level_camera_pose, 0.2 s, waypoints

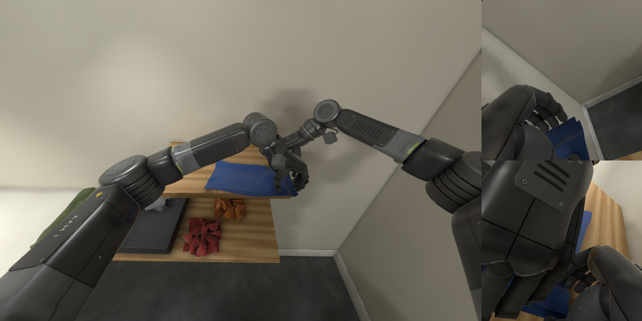R 152 358 458, 0 100 0, -99 0 14, 45, tips 15 16 124, 21 76 126, 4 77 125, -13 77 121, -28 79 109. L 148 358 357, 0 100 0, -99 0 -14, 44, tips 15 -17 124, 21 -77 125, 4 -76 125, -12 -77 122, -28 -79 109. Base. Head 0 35. Camera 707, 0 58 81, 100 0 0
R538589364500600500401500514045t500500500i500500500m500500500r500500500l500500500 L537590339500600500401500486044t500500500i500500500m500500500r500500500l500500500 B500500500 E500500

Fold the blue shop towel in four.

R539590364500600500401500514044t500501500r500499500 L538590339500600500401500486044l500501500
